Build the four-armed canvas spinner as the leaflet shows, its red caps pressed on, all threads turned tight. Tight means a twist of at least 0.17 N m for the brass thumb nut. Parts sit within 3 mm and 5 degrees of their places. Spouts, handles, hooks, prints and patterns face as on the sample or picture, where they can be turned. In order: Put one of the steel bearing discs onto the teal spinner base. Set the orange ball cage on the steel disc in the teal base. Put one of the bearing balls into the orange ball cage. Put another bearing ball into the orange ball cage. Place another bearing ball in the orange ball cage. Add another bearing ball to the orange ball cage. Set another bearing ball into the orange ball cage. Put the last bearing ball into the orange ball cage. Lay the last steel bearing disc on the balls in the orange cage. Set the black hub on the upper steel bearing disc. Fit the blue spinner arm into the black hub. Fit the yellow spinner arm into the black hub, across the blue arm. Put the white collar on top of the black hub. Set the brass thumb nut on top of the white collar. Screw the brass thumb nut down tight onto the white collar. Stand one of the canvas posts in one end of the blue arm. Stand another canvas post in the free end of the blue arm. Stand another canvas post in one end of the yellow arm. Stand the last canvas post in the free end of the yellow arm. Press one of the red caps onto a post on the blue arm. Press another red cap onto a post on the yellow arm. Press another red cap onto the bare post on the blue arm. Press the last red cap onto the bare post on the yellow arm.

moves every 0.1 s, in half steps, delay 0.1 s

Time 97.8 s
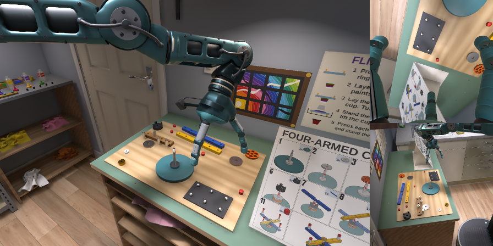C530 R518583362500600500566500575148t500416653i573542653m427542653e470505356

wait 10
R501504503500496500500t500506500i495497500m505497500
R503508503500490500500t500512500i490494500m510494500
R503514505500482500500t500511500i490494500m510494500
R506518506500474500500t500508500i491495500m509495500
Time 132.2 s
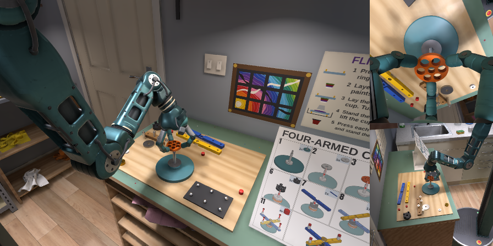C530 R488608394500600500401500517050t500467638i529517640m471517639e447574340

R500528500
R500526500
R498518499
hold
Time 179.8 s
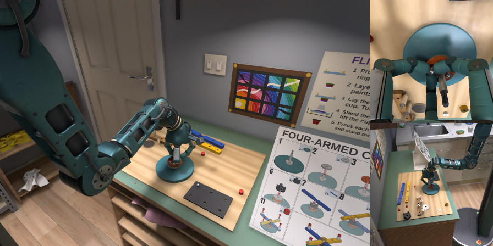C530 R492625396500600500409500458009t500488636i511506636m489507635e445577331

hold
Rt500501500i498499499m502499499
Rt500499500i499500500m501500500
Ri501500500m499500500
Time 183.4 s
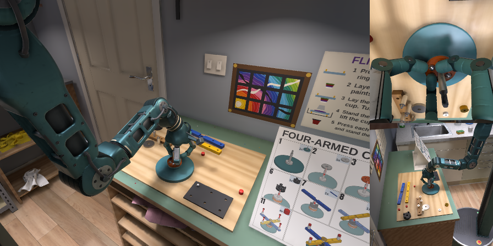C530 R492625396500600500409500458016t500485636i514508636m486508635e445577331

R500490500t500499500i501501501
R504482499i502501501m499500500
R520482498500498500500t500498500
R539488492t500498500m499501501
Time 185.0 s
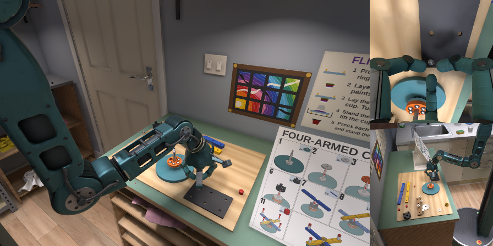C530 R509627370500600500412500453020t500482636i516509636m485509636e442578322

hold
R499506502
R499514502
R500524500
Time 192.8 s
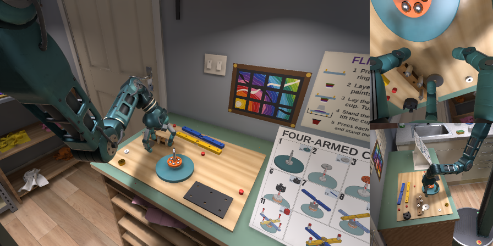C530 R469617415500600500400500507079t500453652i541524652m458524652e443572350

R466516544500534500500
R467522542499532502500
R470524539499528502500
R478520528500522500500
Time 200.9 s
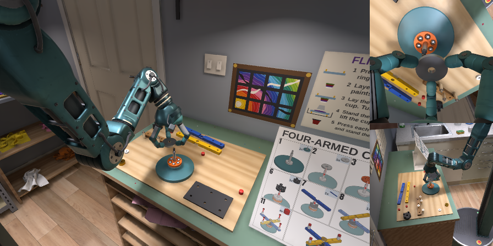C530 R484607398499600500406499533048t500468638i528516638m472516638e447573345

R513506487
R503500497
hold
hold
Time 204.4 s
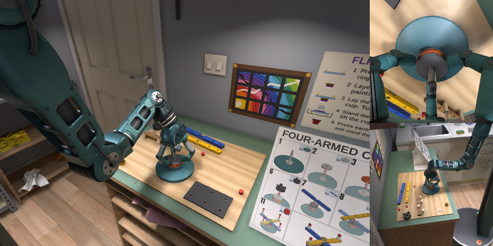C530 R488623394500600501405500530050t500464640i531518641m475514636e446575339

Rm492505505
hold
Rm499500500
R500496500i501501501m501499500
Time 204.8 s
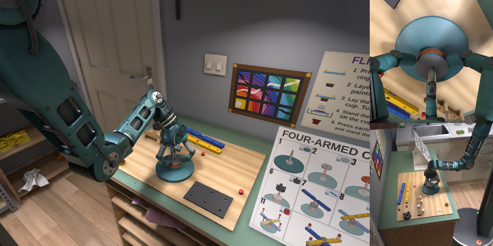C530 R488623394500600500405500530056t500464641i531518641m467519642e446575339

R497488503500498500500t500500501
R496480513500494500500t500499501
R490476537500484500500t500499501
R482474559500474500500
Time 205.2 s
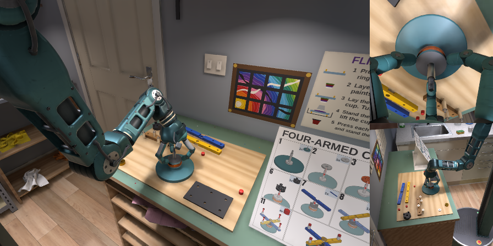C530 R487621395500600500404500528057t500464642i532518642m468518642e446575340

R475474576500468500500
R472474585500464500500
R472474590500462500500
R472474590500462500500
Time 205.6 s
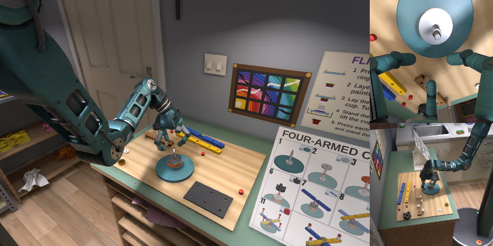C530 R483616408500600500400500509057t500463642i532518642m468518642e447571349

R473474588500462500500
R473476588501462503500
R471476587502462501500
R471474587502462501500
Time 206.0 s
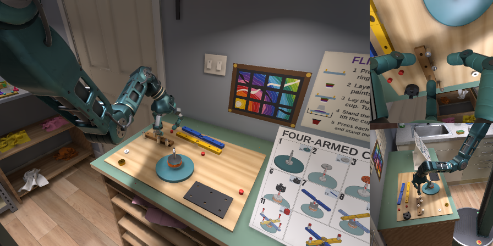C530 R476610430500600499403500477057t500463642i532518642m468518642e446565362

R473474588502462501500
R473474588502462501500
R473474588502464501500
R473474586502464501500
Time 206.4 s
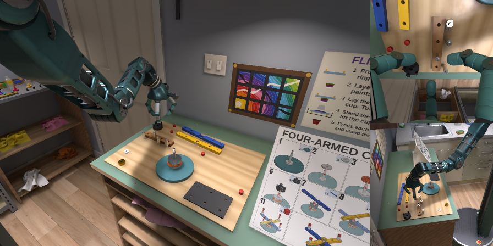C530 R470605446500600499411500453057t500463642i532518642m468518642e446556375

R473476582502464501500
R475480574502468501500
R484484556502476501500
R489488534500484500500
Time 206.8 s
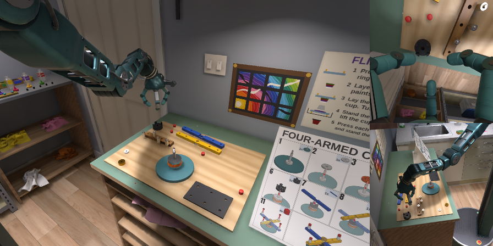C530 R463600466500600499429499430057t500463642i532518642m468518642e445542388

R495494515
hold
hold
hold
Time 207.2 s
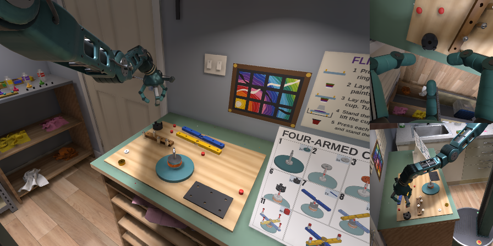C530 R462598471500600499434499425057t500463642i532518642m468518642e444535392

hold
R500506500
R500518500e499520497
R500530500e499540497
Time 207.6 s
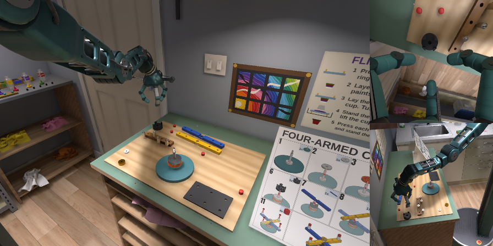C530 R462598471500600499434499425057t500463642i532518642m468518642e444535392

R501544498e499552497
R502552501e500546500
R500558500e500544500
R499552502e500544500
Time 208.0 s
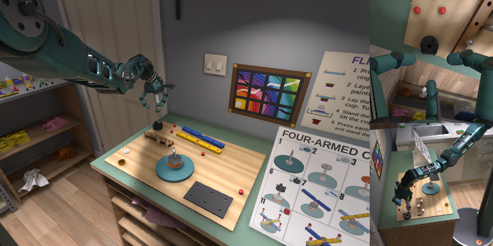C530 R462606471500600499434499425057t500463642i532518642m468518642e445545392

R499548502e498546499
R500544500e499548497
R500544500e499548497
R500538500e499548497
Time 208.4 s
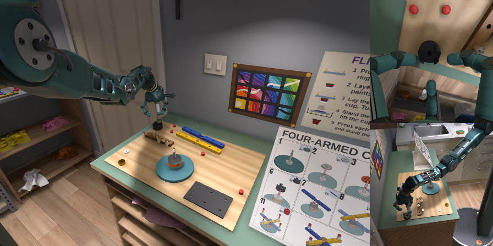C530 R462617471500600499434499425057t500463642i532518642m468518642e445554392

R500526500e499542497
Re499520497
hold
hold
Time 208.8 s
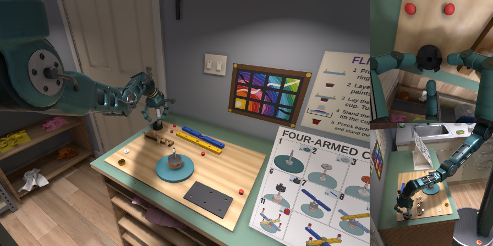C530 R462624471500600499434499425057t500463642i532518642m468518642e444563392

hold
hold
R502504501500496500500
R501504503502490501500
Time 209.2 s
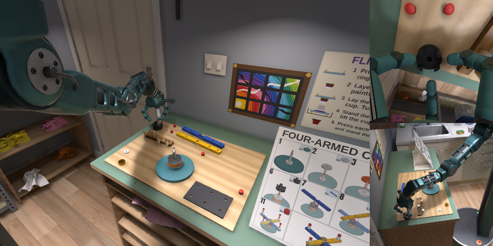C530 R462624471500600500434499425057t500463642i532518642m468518642e444562392

R501508504502486501500
R501514504501486498500
R501530503501490498500
R499542502
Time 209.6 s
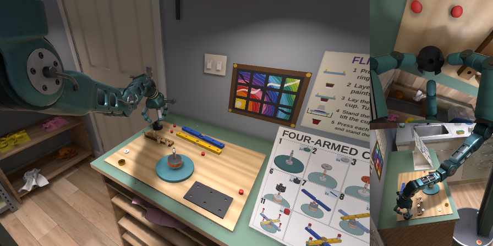C530 R462627472500600500442500419057t500463642i532518642m468518642e445563392

R500540500
R500528500
R500514500
R500504500
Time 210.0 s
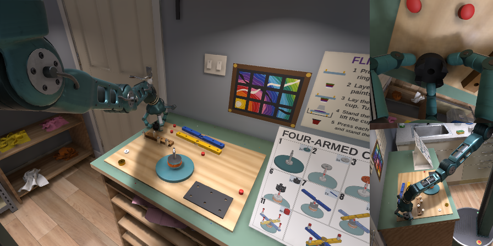C530 R462634472500600500442501418057t500464642i532518642m468518642e445560393

hold
hold
Rt500504495i496497494m504497494
R500506500t500505495
Ri496498496m500500501
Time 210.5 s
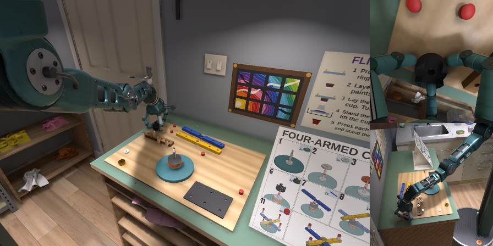C530 R462634472500600500442501418051t500466639i529517639m471517639e445559393

Rt500501500i500500501m500500501
Rt500501503i495497499m507496497
Rt500506500i489494495m513493492
Rt500510497i485492492m515491491
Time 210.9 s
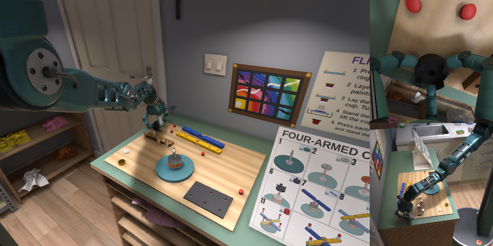C530 R462635472500600501442501418048t500467640i527516637m473516638e445559394

Rt500510496m513492493
hold
Ri487493494
hold
R501498498
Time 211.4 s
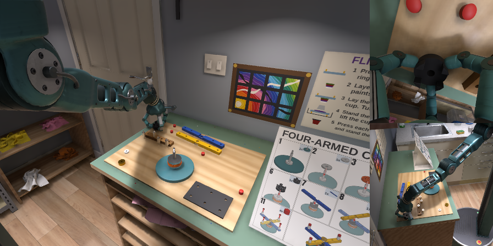C530 R462635472500600501442501418046t500468640i526515637m473515637e445559394

R501496498
R501488498
R502478494
R508472477500502500500
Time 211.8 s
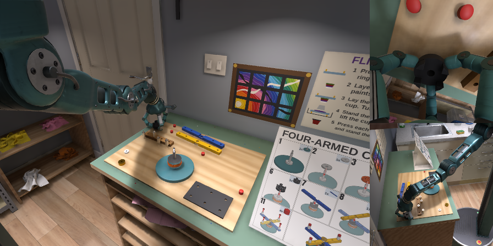C530 R462633471500600501442501418046t500468640i526515637m473515637e445561393

R514470458499506502500
R520462441499506502500
R522452427500508500500
R526454416498508499500t500510495m512492494
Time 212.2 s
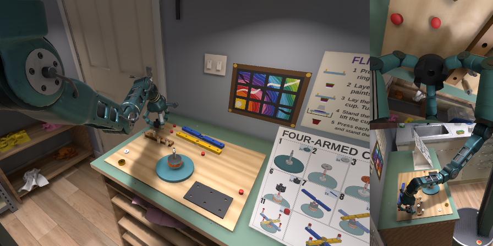C530 R465626462500600501439500420046t500468640i526515637m473515637e446574384

R528460408498510499500
R530466405498510499500
R530470405500510500500
R532472405500510500500
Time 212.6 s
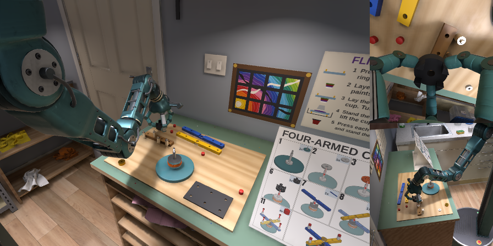C530 R472617442500600501434501425045t500469639i526515637m473515637e448586371

R532472403497510501500
R532472403497512501500
R532472405498512499500
R532472405498510499500
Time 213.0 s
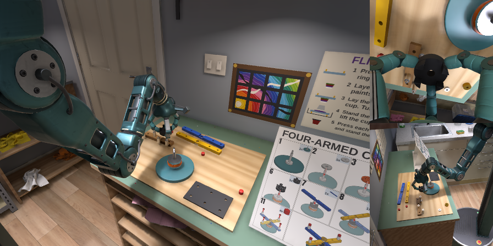C530 R479611421500600501428501431045t500469639i526515637m473515637e450593359

R532472405498510499500
R530480409498510499500t500511495i488492495m512492495
R527490418498510499500
R522498440497508501500
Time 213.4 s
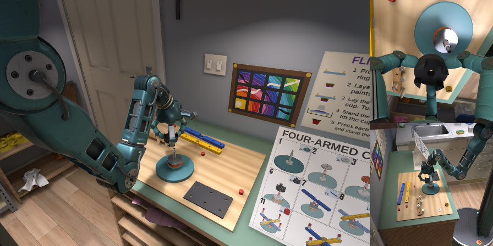C530 R485607401500600501423501436045t500469639i527515637m473515637e452597350

R514506465
R506506483498502499500
R502504494
hold
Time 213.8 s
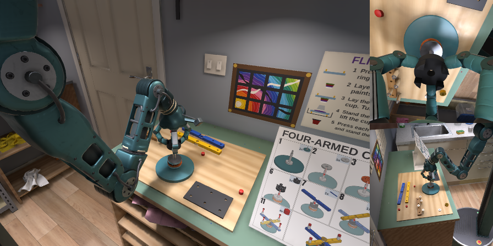C530 R488607394500600500421500438045t500469639i527515637m473515637e452599344

hold
R500500500501500498500
R500500500499500496500
R500504500499498496500
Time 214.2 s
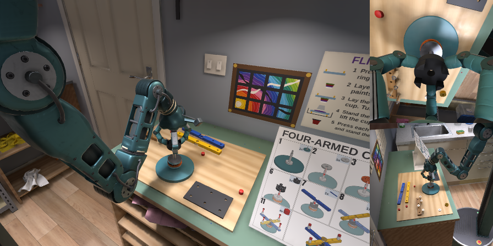C530 R488608394501600500421501438045t500469639i527515637m473515637e452599344

R499510502499498496500
R499518502
R500524500501500498500
R501526498
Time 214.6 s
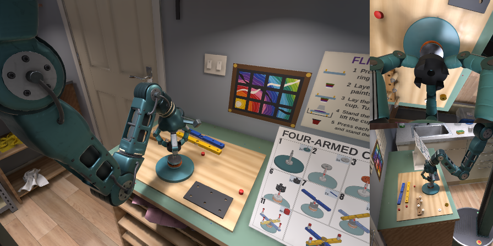C530 R488610394503600500422503438045t500469639i527515637m473515637e450600342

R500522500
R500512500
R500504500
hold
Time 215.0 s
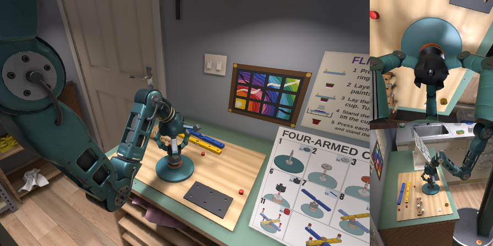C530 R488614394504600500422503438045t500469639i527515637m473515637e449601339

Rt500511494i488492495m511492495
R500500500
R500510500
R500520500
R500526500
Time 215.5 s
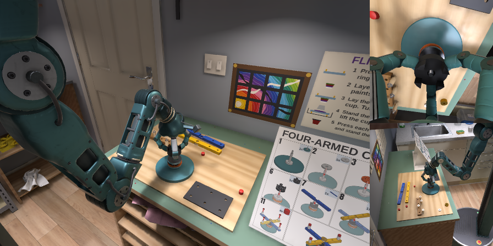C530 R488615394504600500422503438045t500469639i527515638m473516638e448601339

R500528500
R500524500
R500516500
R500508500
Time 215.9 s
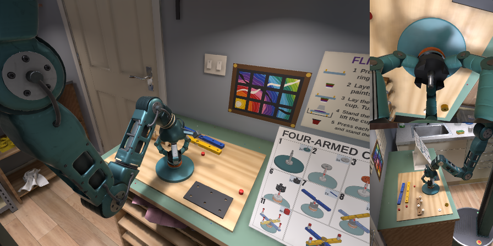C530 R488621394504600500422503438045t500469639i527515638m473516638e447602336

hold
hold
R500498500501500504500t500509495i491494496m509494497
R502496501501500509500t500503499i497498499m503498499
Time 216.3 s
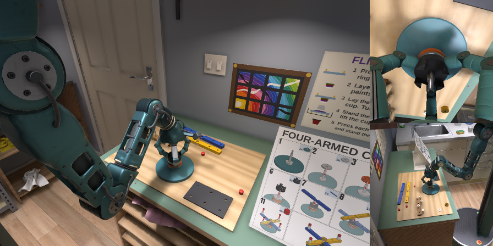C530 R488622394504600500422503438045t500469639i527515638m473516638e447602335

R502496501t500499500i501500500m500500499
R500496500t500499500m499500500
Rt500498500i501501500m499501500
Rt500498500i502501500m498501501
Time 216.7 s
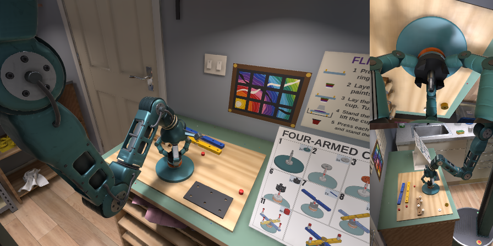C530 R488621394500600501422500438049t500467639i528516638m472516638e448602336

R500492500t500496502i504503504m495503505
R500484500t500496504i504502505
R500476500t500498503i502501503m498501502
R500470500
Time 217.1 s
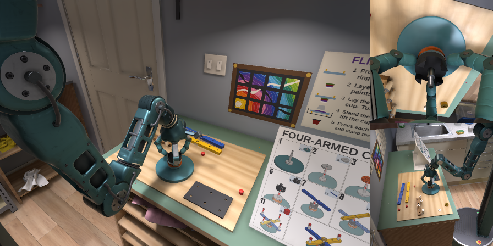C530 R488620394500600501422500438056t500464640i531518641m468518641e448601337

R500472500m501499500
R500480500
R500490500
hold
